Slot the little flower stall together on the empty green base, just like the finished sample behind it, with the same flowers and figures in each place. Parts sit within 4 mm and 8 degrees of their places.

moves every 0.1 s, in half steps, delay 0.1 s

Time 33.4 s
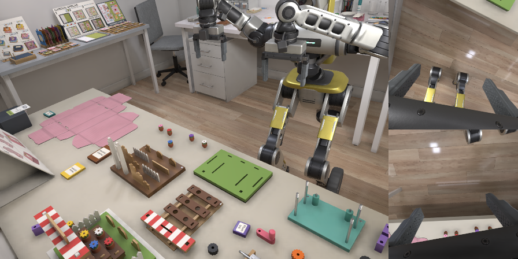C532 R506599535500600500583500444110e510549607 L561601465500600500417500556110e627574460

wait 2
R498500502500502500500
R496498506498504498500
R493498513496506498500
R489498517496510498500e502508522
R487496519496512496500e504508526
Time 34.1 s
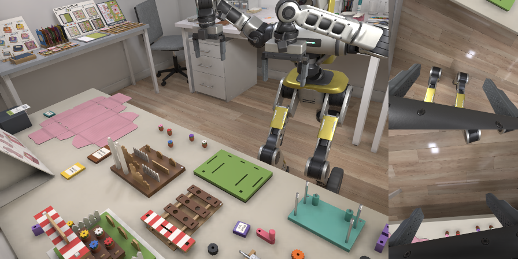C532 R505598537501600498581498442110e510551609 L561601465500600500417500556110e627574460

R488496523494514496500e502514530
R488498527494516494500e501522534
R488500527491516493500e501526536
R488500527491516491500e501530538
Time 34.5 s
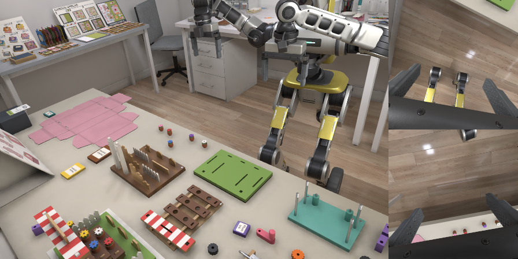C532 R503598542504600494575493434110e510554616 L561601465500600500417500556110e627574460

R488504529491518491500e499536538
R492508529491518489500e497542538
R496510524489516487500e497546536
R498512520489514485500e494552531
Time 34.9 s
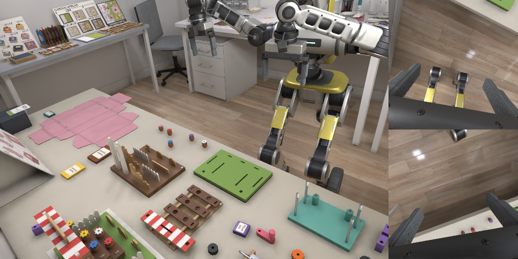C532 R500599548510598485564482425110e510562624 L561600465500600500417500556110e627574460

R501516516489512483500e492556525
R507518510489510483500e489560519
R514518501491508483500e485562509
R517518493490506481500e482562499
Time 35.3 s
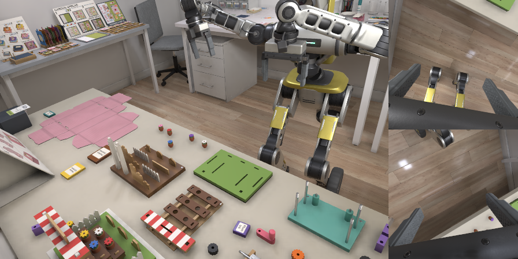C532 R501602551520595475554468422110e508575630 L561601465500600500417500556110e627574460

R521518486492502481500e479562492
R527516480493498483500e477558482
R532514471495494484500
R538508467495490486500e473552460
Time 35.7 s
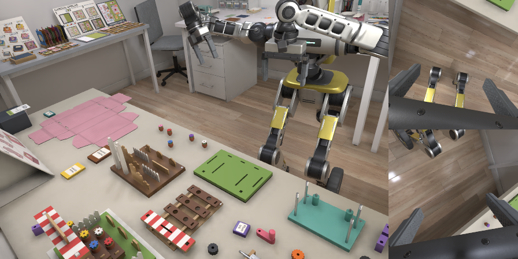C532 R506606548533589469547456424110e504588628 L561601465500600500417500556110e627574460

R539504465497488490500e472540454 Le500500500
R543500463499486492500e472530448
R549496460500482496500e471522440
R549492462502482500500e473510436
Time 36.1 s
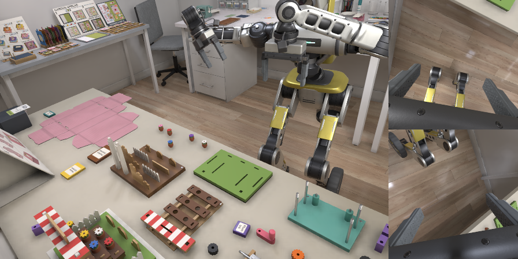C532 R514607541542585470550450429110e498597618 L561601465500600500417500556110e627574460

R548490466504482504500e477498434
R548488468505482508500e481486431
R548488472505482510500e483478437
R546488476507484513500e489474439 Le500500500
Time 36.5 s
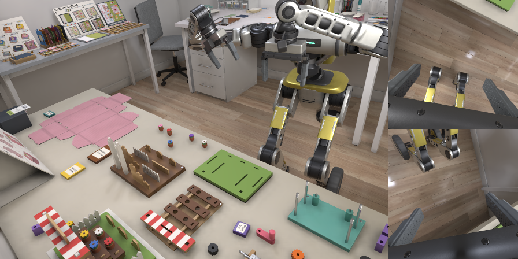C532 R525605533544587479560454435110e493597604 L561600465500600500417500556110e627573460

R543486481507486515500e493468438
R539486483507488517500e497460442
R535490487508488519500e500456452
R529490490508490521500e504454454
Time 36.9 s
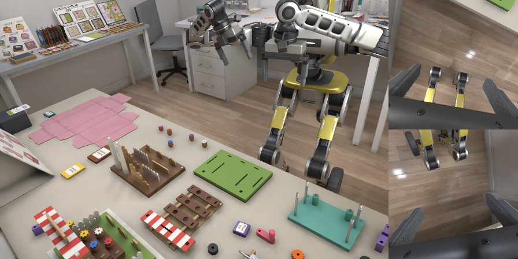C532 R534602529535593488572466440110e491590590 L561601465500600500417500556110e627574460

R525492492506492522500e507454461
R522492494506494522500e509456467
R518492497506496520500e512456471
R514494497505498518500e512460477
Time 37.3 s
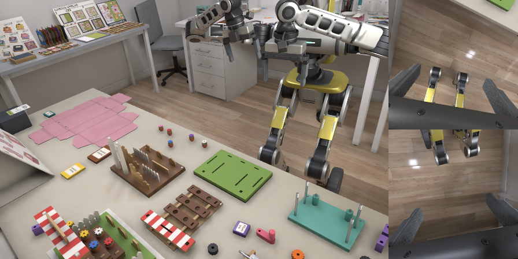C532 R540600527519598495580481443110e493580581 L561601465500600500417500556110e627574460

R510494499503498518500e513464481
R508496499503498516500e511470485
R506496500503500514500e509474487
R504496500503500510500
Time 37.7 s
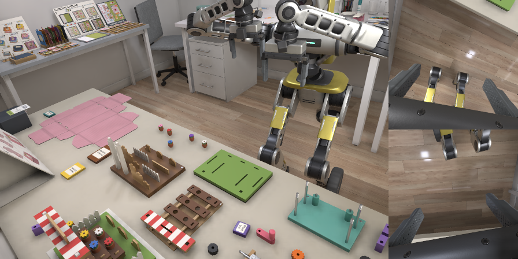C532 R543599526506600499583494444110e495572577 L561601465500600500417500556110e627574460

R502498500500500506500
R502500500500500504500e504490500
hold
hold
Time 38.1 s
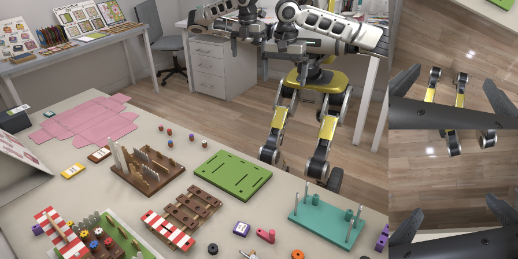C532 R543599526500600500583500444110e497569575 L561601465500600500417500556110e627573460

hold
R500496500 L500496500
R500484500e500486500 L500486500e500486500
R500470500e500468502 L500470500e500470500
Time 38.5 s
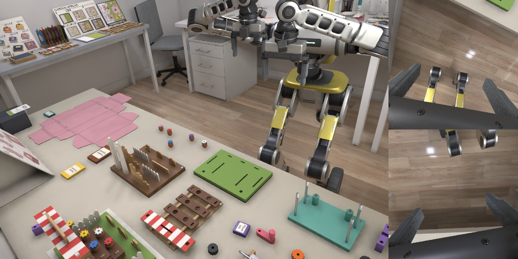C532 R543598526500600500583500444110e497569575 L561600465500600500417500556110e627573460

R500456500e500458500 L500456500e500458500
R500448500e502454500 L500448500e498452502
R500452500e502456500 L500452500e498454502
R500460500e500460500 L500460500e500462500
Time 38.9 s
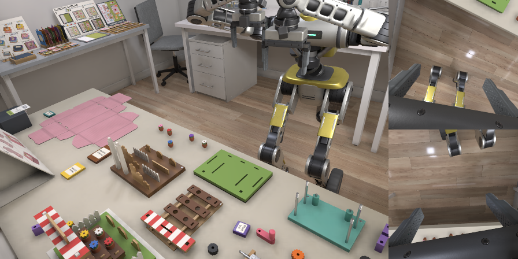C532 R543588526500600500583500444110e497560575 L561590465500600500417500556110e627565460

R500466500e498464500 L500466500e500464498
R500476500e496470502 L500478500e502470496
hold
hold
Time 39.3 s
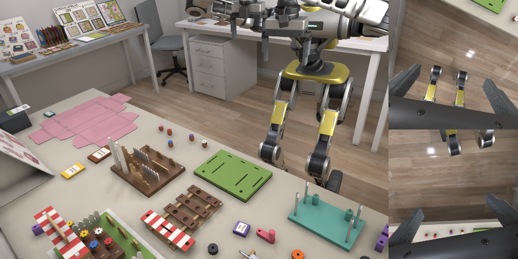C532 R543581526500600500583500444110e497552575 L561584465500600500417500556110e627557460

hold
hold
hold
R500500500 B502500501
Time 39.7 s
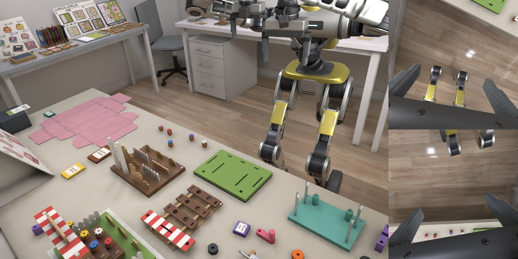C532 R543582526500600500583500444110e497552575 L561584465500600500417500556110e627557460

B510500506
B523500515
B537501524
L500502496 B549501530
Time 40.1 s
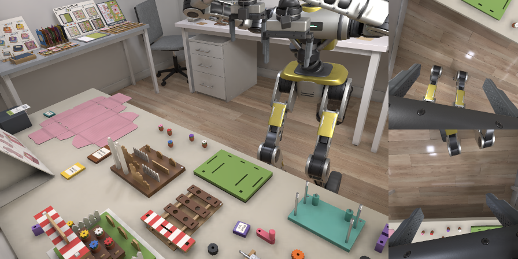C532 R541581519500600500585500447110e494552569 L560584458500600500416500554110e627557456

B556502534
R500500498 B560502537
B560502538
B558502537
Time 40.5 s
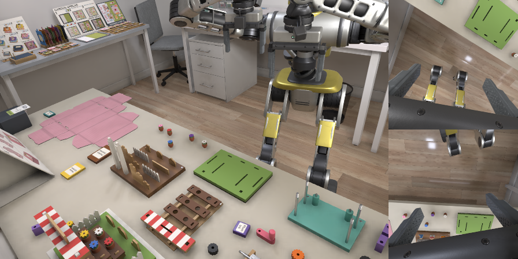C532 R534582490500600500590500456110e482552537 L559584431500600500410500544110e626557438

B552502533
B543501527
B531501520
B518500512
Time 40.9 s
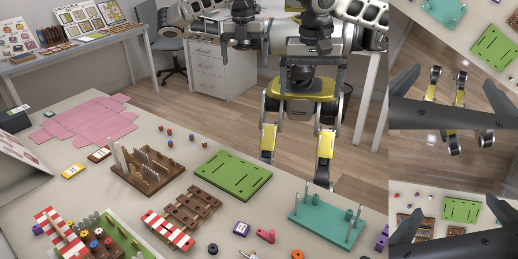C532 R530582463500600500593500464110e474552503 L561584408500600500407500536110e627557419

L500498502 B507500502
B506500489
B514500475
R498502498 L498502498 B525499461
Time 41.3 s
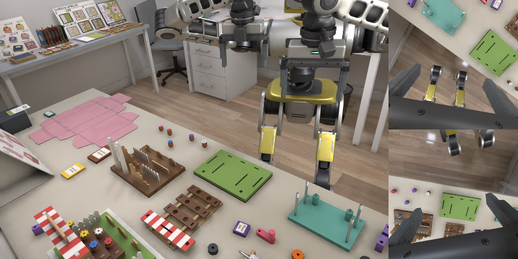C532 R528581460500600500593500464110e472552497 L559583404500600500407500537110e625557414

R496502498 L496502498 B534498449
B541498439
L498500500 B545498432
B547497428
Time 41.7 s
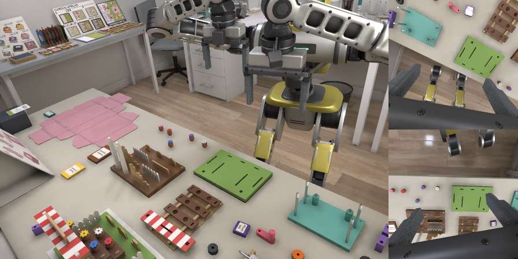C532 R513581458500600500586500449110e465552503 L534584398500600500414500551110e604557399

L498500500 B547497428
B546497430
B542497434
B537498442
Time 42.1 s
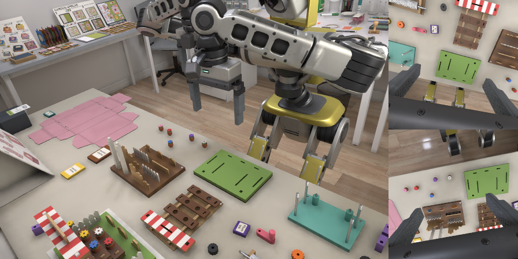C532 R493582458500600500573500432110e456552513 L500584395500600500427500569110e569557381

B530498453
B522499466
L502500500 B513500479
L504500500
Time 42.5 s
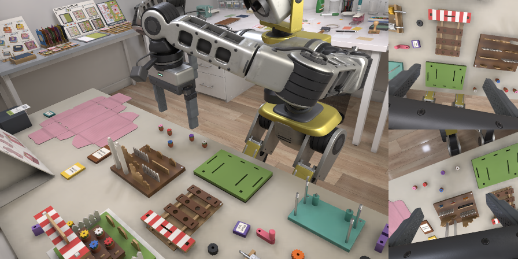C532 R481582461500600500563500423110e451552521 L480584397500600500437500578110e543557374

L504498498
R502500500
R500500498 L500500500
hold
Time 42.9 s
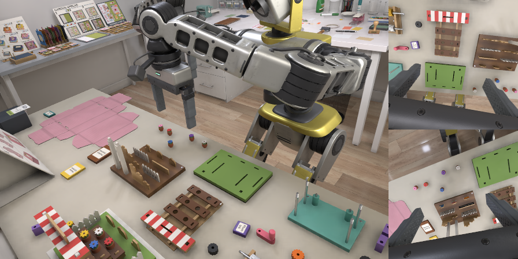C532 R481582461500600500563500422110e451552521 L480584397500600500437500578110e542557373

hold
R487516485500514500460e504492502 L519506486e525492482
R471534466500530500460e502494496 L542514469e553484464
R458550451500546500460e497506482 L565522453e578480452
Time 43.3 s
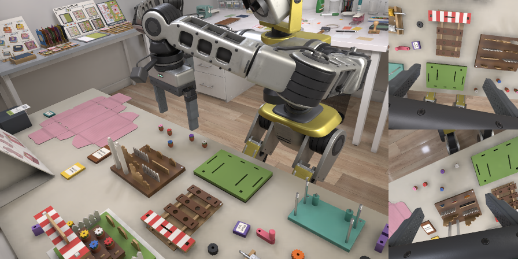C532 R479584458500600500557500418093e451551521 L482585395500600500437500578110e544556371

R449562440500556500460e492516471 L576528444e594478451
R443566434500560500460e491518463 L584530439e601488452
R443568432500562502483 L588530439e597508456
R443568434498562502500 L586530439e593522463
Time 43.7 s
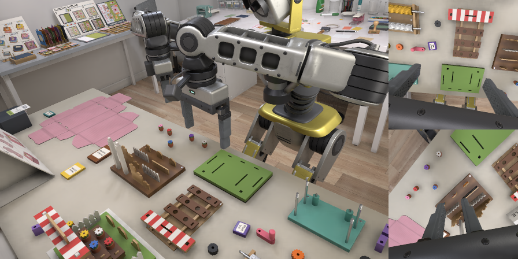C532 R468597445501600501519501402022e450554515 L499591383500600500437500578110e563552361

R441568432498562502500 L585530437
R441570432498562500500 L585530437
R443570432498562500500 L585530437
R443568432498564502500 L585530437
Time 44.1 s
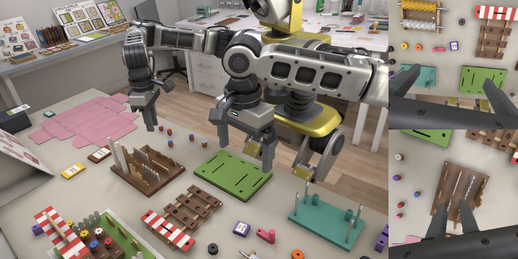C532 R455612431501600500473501404022e448559504 L518598369499600500437499578110e584559354

R443568434498562502500 L585530437
R452566446498552502500 L584530439
R465564459498542500500 L578528444
R480558475498524500500 L563520455
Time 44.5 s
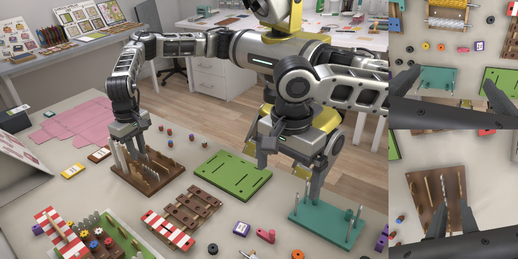C532 R444627418500600500436500424022e449566491 L536604356500600500437499578110e604567353

R491550489 L544516469
R498530496 L523508484
R500510498500500500500
hold
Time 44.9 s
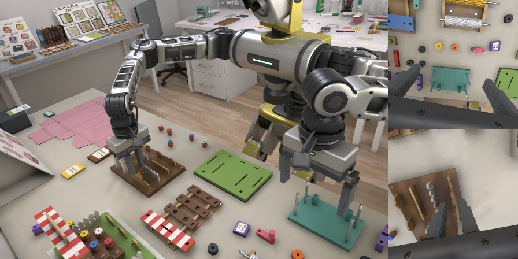C532 R442636416500600500430500428022e450571487 L545607350500600500437500578110e614571355

R500500500
R500504500
R500524500
R500544500
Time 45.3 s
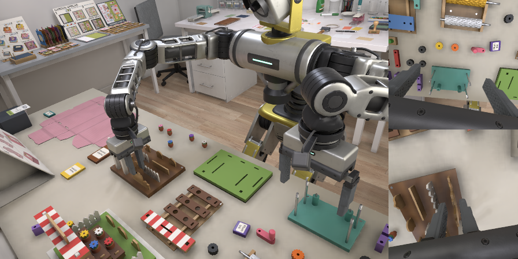C532 R442636416500600500430500428022e450572487 L545607350500600500437500578110e614571355

R500548500
R500538498
R502522500
R500506500500500500478
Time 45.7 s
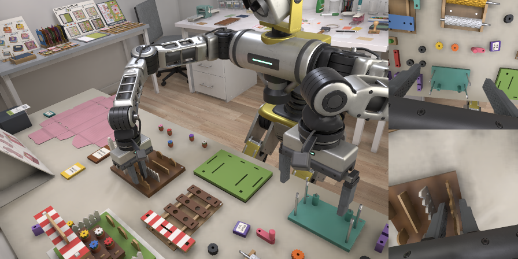C532 R442646416500600500430500428022e450576486 L544607350500600500437500578110e614570355

hold
R500500500
hold
R500496500
R500478500
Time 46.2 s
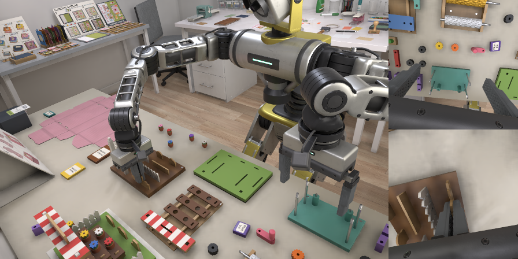C532 R442646416500600500430500428003e450577486 L544607350500600500437500578110e614570355

R504454500
R520434498
R538430497500498500500
R550448496500488500500
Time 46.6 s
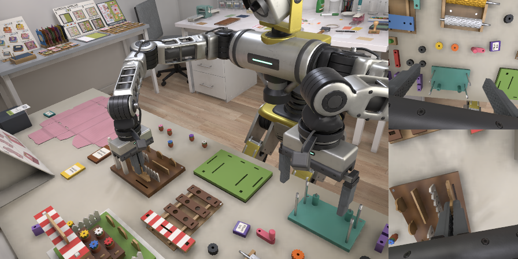C532 R445635415500600500430500428003e450572487 L544607350500600500437500578110e614570355

R556472498500474500500
R556488498502456500500
R558496495502444500500
R576500494500438500500
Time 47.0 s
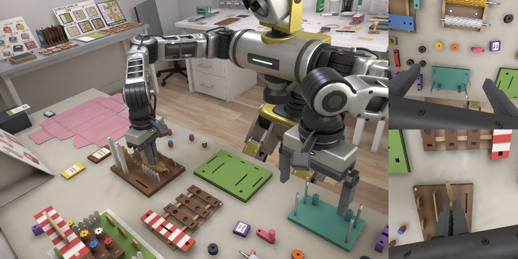C532 R457629415500600500450500413003e450568487 L544607350500600500437500578110e614571355

R594502495500438498500
R602502494500440498500
R602502494500440500500
R602502492500440500500
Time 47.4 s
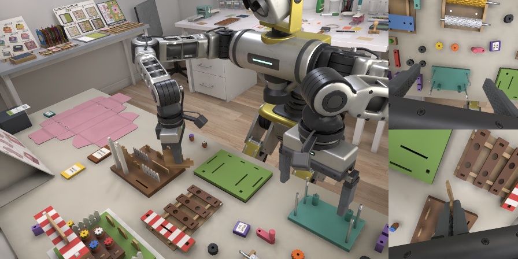C532 R477630414500600500495500400003e452568482 L544607350500600500437500578110e614570355

R602502492500440498500
R604502494502438498500
R600500494500438500500
R582500496500434500500
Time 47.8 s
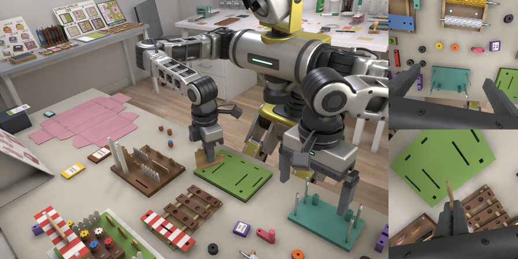C532 R500630412500600500541500409003e457568472 L544607350500600500437500578110e614570355

R564506497500434498500e525502466
R560526495500458498500e527506466
R562544495500484500500e529518462 Le500494502
R542550497
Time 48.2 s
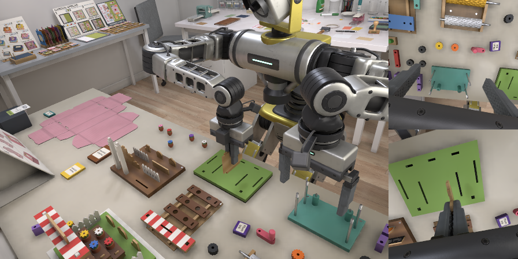C532 R514634411500600500572500430003e464569464 L544607350500600500437500578110e614571355

R516544499 L500500500
R502532500
R500516500
R500506500
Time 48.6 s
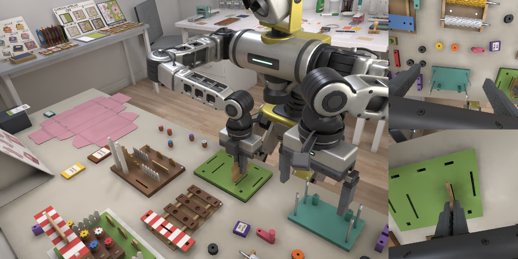C532 R518642411500600500572500431003e467574460 L544607350500600500437500578110e614570356

hold
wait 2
R500502500
R500504498
R502506498
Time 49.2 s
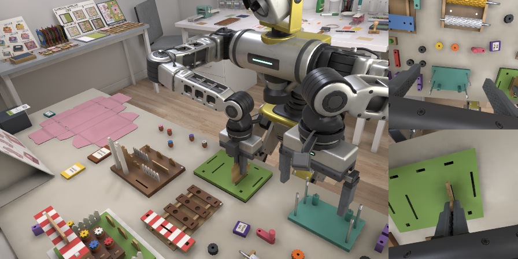C532 R518643411500600500572500431003e467574460 L544607350500600500437500578110e614570356

R502508500
R500510500
R500510500
R500512500
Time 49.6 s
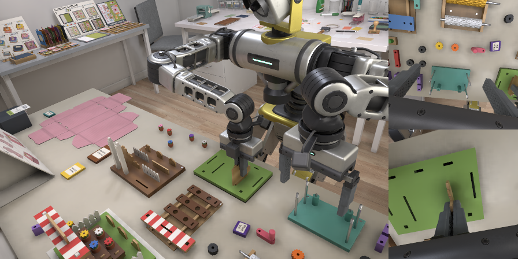C532 R518644411500600500572500430003e467575459 L544607350500600500437500578110e614570356

R500510500
R500506500
hold
hold
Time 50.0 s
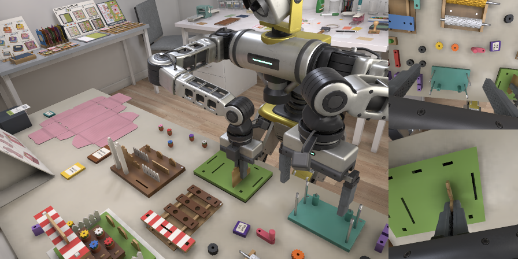C532 R519646411500600500572500430003e467576459 L544607350500600500437500578110e614570356

R500502500500500500514
R500502500500500500513
hold
hold
R500486500
